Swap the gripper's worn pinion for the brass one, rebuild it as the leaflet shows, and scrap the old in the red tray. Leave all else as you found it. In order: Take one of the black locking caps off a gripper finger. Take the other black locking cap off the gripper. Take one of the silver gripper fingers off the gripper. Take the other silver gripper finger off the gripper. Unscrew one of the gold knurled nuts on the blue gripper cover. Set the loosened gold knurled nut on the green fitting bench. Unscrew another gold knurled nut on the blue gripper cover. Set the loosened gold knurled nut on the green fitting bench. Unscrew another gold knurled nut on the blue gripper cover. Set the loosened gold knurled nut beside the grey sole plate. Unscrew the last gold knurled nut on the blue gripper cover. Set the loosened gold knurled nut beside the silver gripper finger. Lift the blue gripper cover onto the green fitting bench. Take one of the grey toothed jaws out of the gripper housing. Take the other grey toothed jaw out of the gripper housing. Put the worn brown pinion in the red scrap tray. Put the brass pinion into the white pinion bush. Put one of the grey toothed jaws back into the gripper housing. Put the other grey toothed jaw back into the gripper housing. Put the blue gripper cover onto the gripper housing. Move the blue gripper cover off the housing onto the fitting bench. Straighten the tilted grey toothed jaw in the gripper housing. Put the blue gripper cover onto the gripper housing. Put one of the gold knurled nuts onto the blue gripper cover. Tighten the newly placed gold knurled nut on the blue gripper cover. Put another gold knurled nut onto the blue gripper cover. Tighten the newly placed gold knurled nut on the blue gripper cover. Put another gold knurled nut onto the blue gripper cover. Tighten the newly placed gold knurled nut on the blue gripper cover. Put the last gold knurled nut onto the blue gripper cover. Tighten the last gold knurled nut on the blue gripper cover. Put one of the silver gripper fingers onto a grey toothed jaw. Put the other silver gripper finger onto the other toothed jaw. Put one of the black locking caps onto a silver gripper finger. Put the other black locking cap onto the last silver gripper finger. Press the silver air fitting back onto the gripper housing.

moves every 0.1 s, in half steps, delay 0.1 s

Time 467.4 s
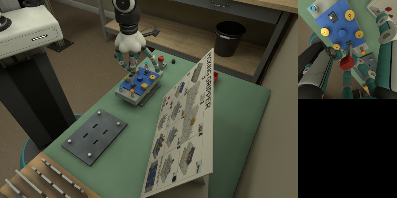C547 R483615407500600500454500411005t500489646i590471645m506508646r494508646l406469643e408485418

hold
R497498500
hold
hold
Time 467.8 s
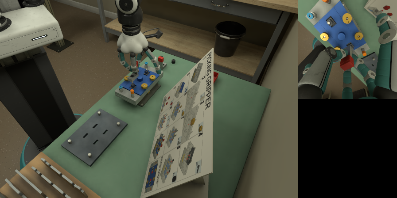C547 R485616407500600500446500416005t500489646i590471645m506508647r494508646l406469643e409486418

hold
R496512502501500501500
R494528500
R496532499500502503500
R497526500
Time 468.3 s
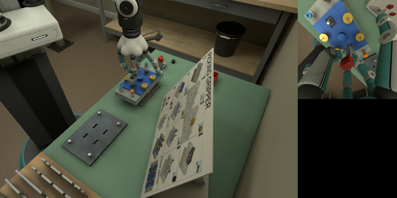C547 R485620407499600501446500416005t500489646i590471645m506508647r494508646l406469643e411488417

R497520500
R496514502
R496512502
R497510500
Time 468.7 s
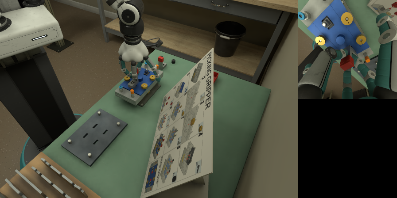C547 R485625407498600501445499416005t500489646i590471645m506508647r494508646l406469643e414491417

R497506500t501509495r509490493
hold
hold
Rt501507496m495495496r507493494
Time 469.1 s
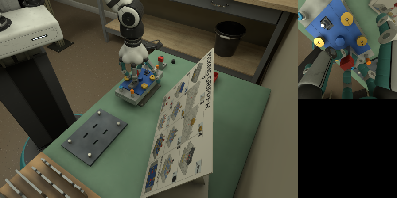C547 R485627407498600501445499416005t500489646i590471645m506508647r494508647l406469643e415491417

Rt500503499m498498499r502498498
Rt500499500m500501500r500501500
Rm500501500r499501500
Rm500501500
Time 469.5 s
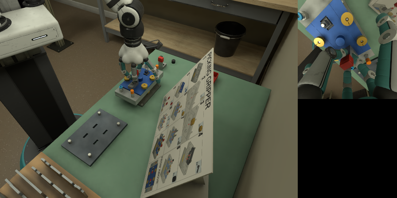C547 R485627407498600501445499416007t500488647i590471645m507509647r494509647l406469643e415491417

Rt500499499m500501499r499501499
Rt500497499m501502499r499502499
Rt500493500i508498496m504506500r496506500l494498496
Rt500492500i513496493m505507500r495507500l490497493
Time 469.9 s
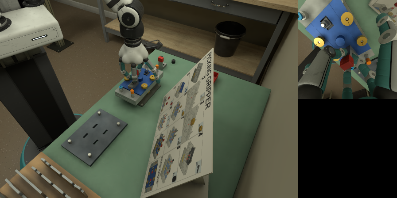C547 R485627407498600501445499416010t500486646i590471645m508510647r493510646l406469643e415491417

Ri513496492l486496490
Rt500498500i513496491
Ri511496491l491497492
Rl494498495
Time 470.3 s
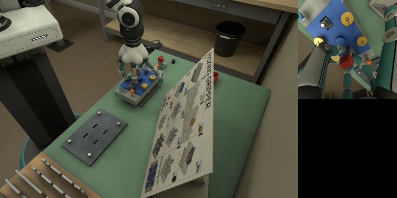C547 R485627407498600501445499416025t500478646i603467637m512516646r488516646l394466635e415491417

Ri506498495
Rl497499498
hold
hold
R497484500
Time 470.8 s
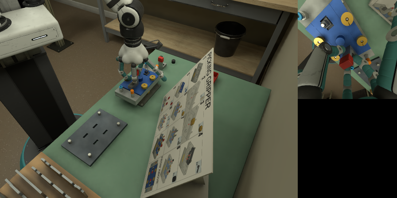C547 R485627407498600501445499416026t500479646i613463629m513517647r488517646l388464630e415491417

R499466501l498499498
R500444506
R506432517
R530452553l499500499
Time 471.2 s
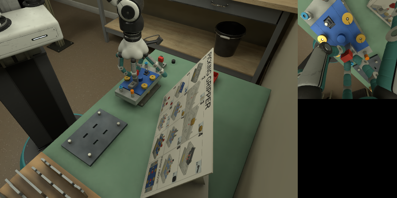C547 R485620408498600501445499416026t500479646i613463629m513517647r488517646l388463630e412488418

R554486589500500497500
R564510604
R563518603499502499500
R558532599
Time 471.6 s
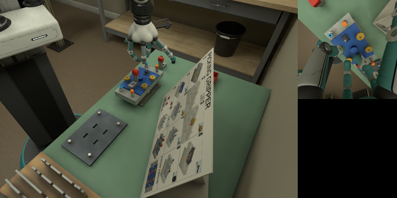C547 R496615425499600500445500416026t500479646i613463629m513517647r488517646l387463629e415491425

R552546593501502499500
R545552578
R536550561
R524536542501500496500
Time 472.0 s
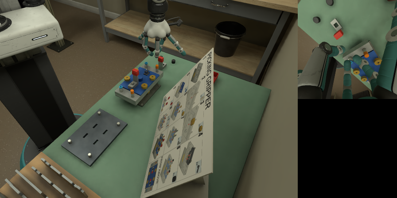C547 R508625445499600500444499417026t500479646i613463629m513517647r488517646l387463629e426503434

R514522526
R506508511
hold
hold
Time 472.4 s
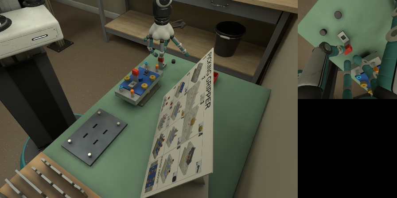C547 R512631452500600500444500417026t500479646i613463629m513517647r488517646l387463629e430509438

hold
R496516499
R496536499
R497546500
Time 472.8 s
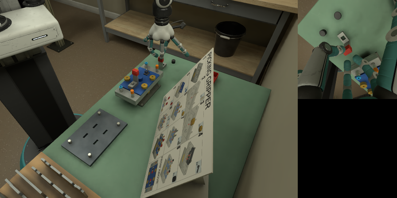C547 R512632451500600500444500417026t500479646i613463629m513517647r488517646l387463629e430510438

R497544500t500501500m499499500r501499500
R497534500
R497522500t500504498i498501502m497497498r502497498l503501502
R497508500t500502500i501500500m498498500r501498500l501500500
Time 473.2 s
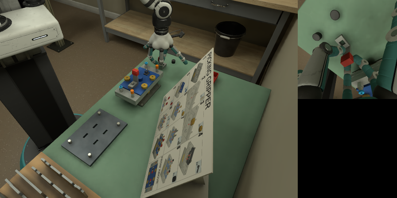C547 R512642451500600500444500417025t500480646i613463629m512516647r488516646l387463629e433515438

Rt500504500m497496500r502497500
Rt500502501r501498501l498499499
Rt500504501m497496501r502497501
Rt500504500m497496500r503497500
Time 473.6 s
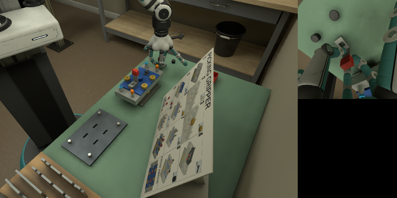C547 R512644451500600500444500417018t500483646i613464629m510514647r490514646l388464629e433516438

Rt500505500m497496500r503496500
Rt500505500m496495500r503496500
Rt500505500m497495500r503496500
Rt500499500m499499499r503495500
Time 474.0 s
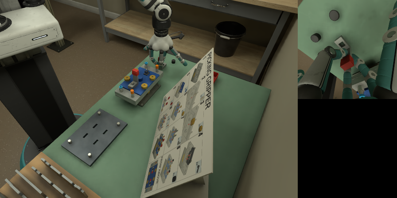C547 R512644451500600500444500417009t500488647i612464630m507510647r492511647l387463629e433516438

Rt500502499m498497498r502498499
Rt500507496i500499500m495494495r504496496l501501501
Rt500511494i497501503m493491494r505493494l504502504
Rt500513493i493502506m492489493r507491493l506502505
Ri493503506l506502505
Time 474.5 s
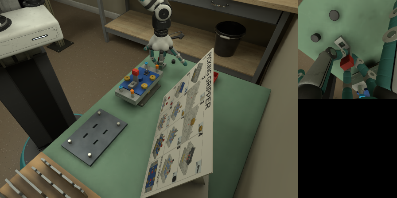C547 R512644451500600500444500417006t500489647i612464630m506508647r493509647l388464630e433516438

Ri493502506l506502505
Ri494502505l506502505
Ri494502504r507492494l506502505
Ri496501503l506502504
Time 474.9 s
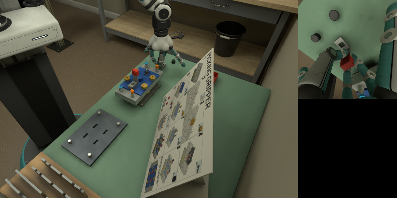C547 R512644451500600500444500417005t500489647i605466637m506508647r493509647l394466635e433516438

R497496500
R497484500
R497468497l504501502
R488444483l505501503
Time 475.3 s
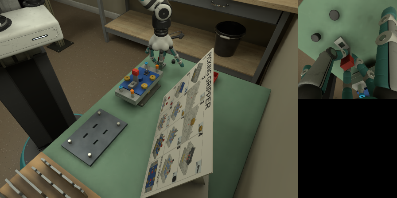C547 R512643451500600500444500417005t500489647i599468641m506508648r493509647l401468640e433515438

R476424467l506502503
R467410453
R463408443
R453428428499498501500l504501502
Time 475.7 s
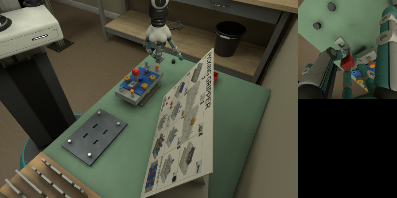C547 R508627445501600500444501417005t500489647i600467640m506508648r493509647l407470644e426503434

R445454415
R448476418r506493495
R455492431501498501500
R466500452
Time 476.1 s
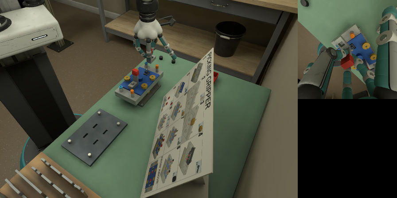C547 R497616427501600500445501417005t500489647i600467640m506508647r493509647l411471645e416491426

R479498470
R488498486
hold
hold
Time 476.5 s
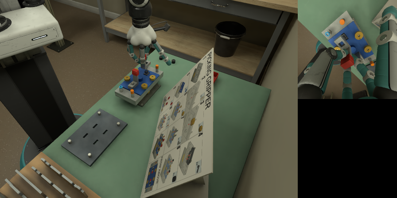C547 R493617420500600501445501416005t500489647i600467640m506508647r493509647l411471645e413489423

R497512500497502497500
R494526500496504496500
R494528500497504497500
R496524502
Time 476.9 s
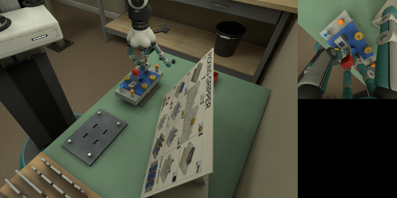C547 R493620419502600499444500417005t500489647i600467640m506508647r493509647l411471645e414490423

R497518500m492489492r505493495
R497514500
R497512500
R497510500
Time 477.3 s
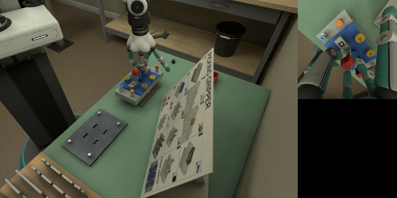C547 R492625419502600499443500418005t500489647i600467640m505508647r493509647l411471645e416492423

R497504500
hold
hold
Rt499509495m495491495r504495497
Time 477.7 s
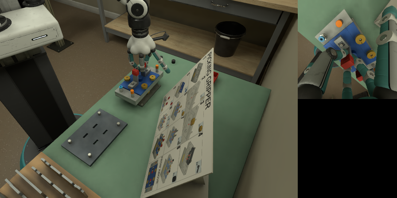C547 R492626419502600499443500418005t500489647i600467640m505508647r493509647l411471645e417493423

Rt500503498m498497498r501498499
Rt500499500m500501500r500501500
hold
Rt500499500m500501500r500501500
Rm501500499r500501499
Rt500497499m502502499r499502499
Rt500493499i504499497m505506499r497505499l492497496
Rt500491499i508497493m506508499r495507500l487496492
Rt500494500m505506500r496505500l482494488
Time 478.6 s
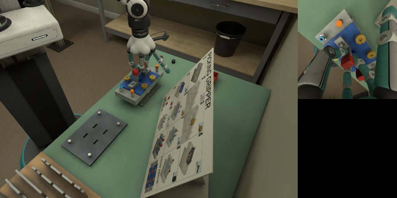C547 R492626419502600499443500418013t500485646i600467640m508511647r491512646l410471645e417493423

Ri506498495l485495489
Ri506499496l489497492
Ri511497491l493498494
Ri509497492
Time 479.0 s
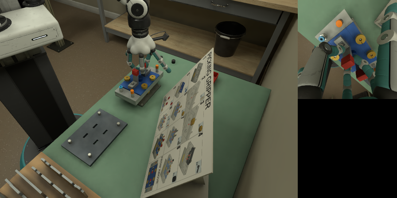C547 R492626419502600499443500418026t500479646i604466637m512517647r487516646l392465633e417493423

hold
Rl498499499
hold
R497496500
R497486500
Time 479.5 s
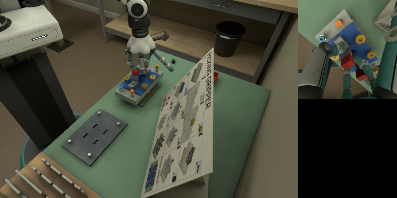C547 R492626419502600499443500418026t500478647i613463629m512517647r487517646l387463629e417493423

R497470500t500499500m501501500r500502500
R499446501
R502434510501492499500
R517452546500458500500
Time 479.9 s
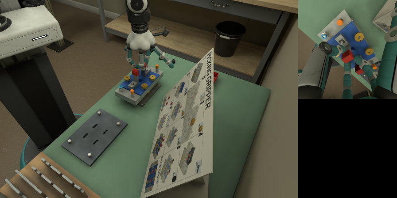C547 R492620419502600499443500418028t500478647i613463629m513517647r487518646l387463629e414490423

R532482585499424501500
R540502606497410503500
R542506608500406503500
R540518603501406501500
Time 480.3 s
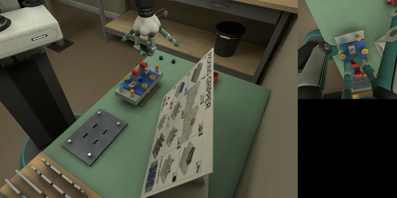C547 R499614436502600499489499401029t500478647i613463629m513518647r487518646l387463629e415491430

R538534599501410501500
R535550594501416501500
R532560585501424499500
R528558570501438499500
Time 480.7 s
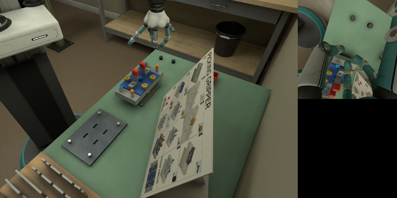C547 R508622458500600499556500417029t500478647i613463629m513518647r487518646l387463629e425503440

R520550555501450499500
R512536536501466499500
R506520522501480499500
R502508510501490499500
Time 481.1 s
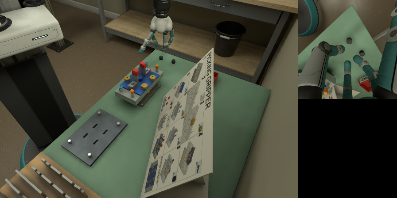C547 R513633471500600500583500445029t500478647i613463629m513518647r487518646l387463629e431514447

hold
hold
hold
hold
hold
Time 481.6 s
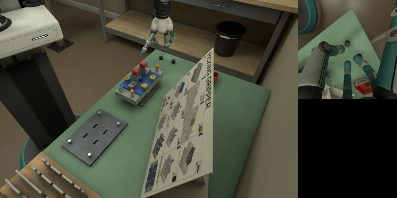C547 R514635472500600500586500448029t500478647i613463629m513518647r487518646l387463629e431516448

R499498499
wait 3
R497510500
R497526500
R497542500
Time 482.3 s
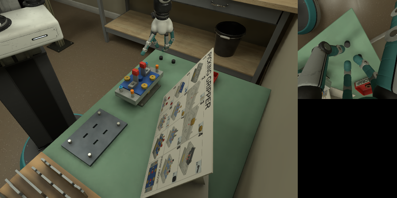C547 R514636472500600500586500448029t500478647i613463629m513518647r487518646l387463629e431516448

R497550500
R497544500500500500500
R497532500
R497520500
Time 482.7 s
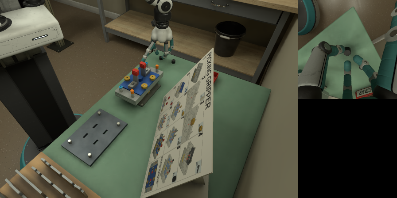C547 R514646472500600500586500448029t500478647i613463629m513518647r487518646l387463629e434523449

R497514500t500502500m499499500r500499500
Rt500505500m497496500r502496500
hold
Rt500505500m497496500
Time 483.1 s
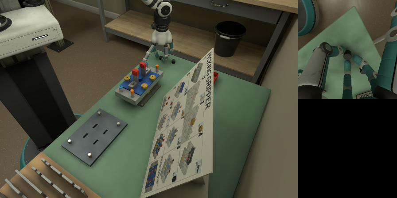C547 R514650472500600500586500448024t500480647i613463629m512516647r488517646l387463629e435525449

Rt500505500m497496500r503496500
Rt500505500m497496500
Rt500505500m496495500r503496500
Rt500502499m499498499r500499500
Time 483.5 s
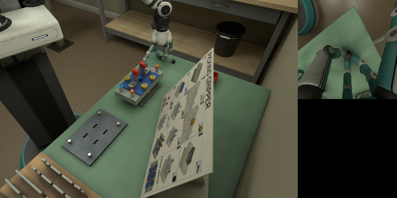C547 R514649472500600500586500448016t500485647i613463629m510513648r490513647l387463629e435525449

Rt500508495i498501502m495493495r504495496l502501502
Rt500515490i495502504m491488491r508489492l506502505
Rt500520487i494502505m489485488r511486489
Ri494502505r510487491l506502505
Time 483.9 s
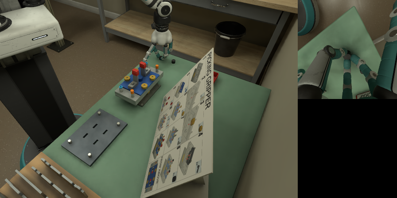C547 R514650472500600500586500448013t500486647i611464631m509512647r491512646l389464631e435525449

Rt500518489i494502505m490485489l506502505
Ri494502505l506502505
Ri494502504l506502504
R499496499i494502504l506502504
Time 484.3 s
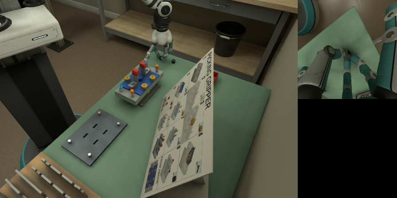C547 R514650472500600500586500448012t500487646i603467637m508512646r491512646l397467637e435525449

R499484499i494502504l506502504
R496466496i493502504l507502504
R485444475i493502504l507502504
R474428451
